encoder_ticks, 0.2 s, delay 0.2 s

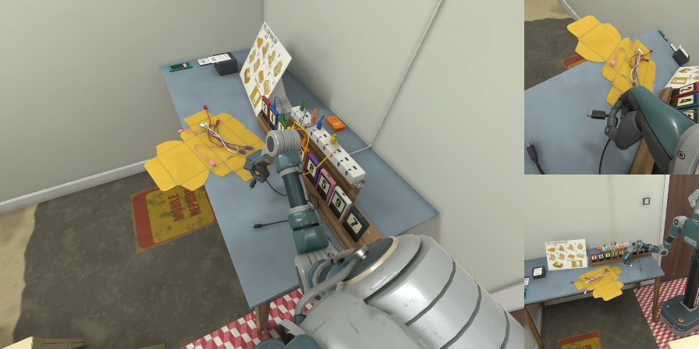R joints 14 13 25 96 20 -87 -23, 507 -358 878, -13 3 -99, 99 2 -13, 0, tips 18 40 106, 20 49 107, 7 45 63, -10 43 56, -22 42 51. Torso joints 792. Base. Head -39 50. Camera 113 -53 1508, 49 -40 -77, -63 -77 0
2204,2194,2335,3138,2277,1053,1786,0,18,40,106,20,49,107,7,45,63,-10,43,56,-22,42,51,792,0,0,2048,1600,2620

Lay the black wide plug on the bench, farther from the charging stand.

2148,2188,2302,3038,2463,1204,1798,0,20,58,95,24,33,94,7,45,63,-10,44,56,-21,41,51,793,0,0,2048,1599,2620
